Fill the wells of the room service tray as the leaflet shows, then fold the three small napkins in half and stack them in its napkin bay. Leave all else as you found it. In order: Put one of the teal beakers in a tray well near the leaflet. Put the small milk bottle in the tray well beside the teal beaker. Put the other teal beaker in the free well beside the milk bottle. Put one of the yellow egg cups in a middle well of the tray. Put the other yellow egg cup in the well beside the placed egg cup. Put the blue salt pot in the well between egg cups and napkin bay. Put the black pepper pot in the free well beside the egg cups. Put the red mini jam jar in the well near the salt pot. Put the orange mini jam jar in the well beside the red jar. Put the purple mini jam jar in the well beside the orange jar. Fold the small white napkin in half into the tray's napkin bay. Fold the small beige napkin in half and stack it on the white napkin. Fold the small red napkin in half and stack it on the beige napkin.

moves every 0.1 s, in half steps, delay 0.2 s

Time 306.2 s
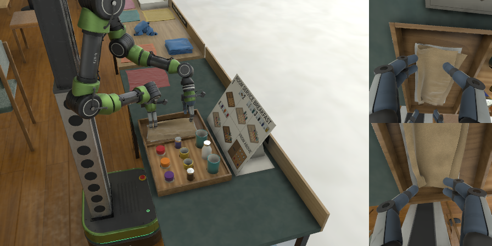C539 R456765581500600499525498403049t500466646i512533647m488533647e405684503 L504765593499600501526501403050t500534645i512467646m488467646e418690634

R489440531 L491442523
R491454526 L493454519
R492468517 L496468512
R495482511 L497482507
hold
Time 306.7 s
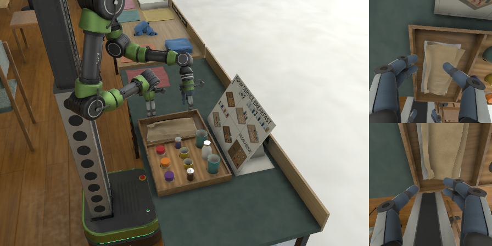C539 R454754586500600498525498403049t500466646i512533647m488533647e409684501 L502754597500600501526501403050t500534645i512467646m488467646e415691636

hold
hold
hold
B498506500
B495515500
B491527500
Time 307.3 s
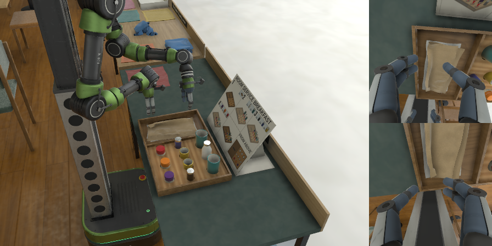C539 R454753587500600499525499403049t500466646i512533647m488533647e409684502 L502753598499600501526502403050t500534645i512467646m488467646e414691636

B488537501
R494498509 B484547501
B482554501
B480560501
B479563501
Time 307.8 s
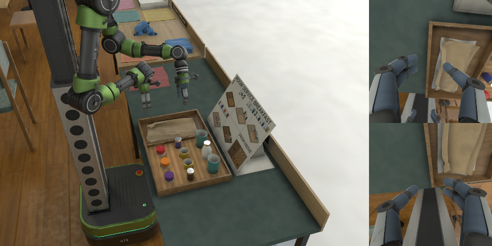C539 R444753603500600499525499403049t500466646i512533647m488533647e398684520 L492753614499600501526501403050t500534645i512467646m488467646e403691655

B478565501
B478564501
B479562501
B481558501
B483553501
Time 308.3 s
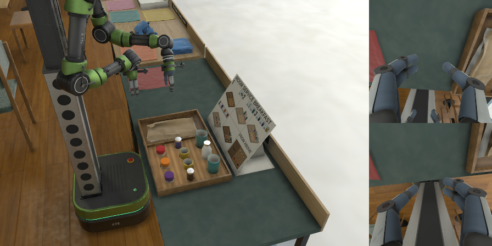C539 R426753633500600498526498403049t500466646i512533647m488533647e380684550 L474753645499600501526501403050t500534645i512467646m488467646e384691684

B485545500
L501500497 B488536500
B491525500
B495514501
hold
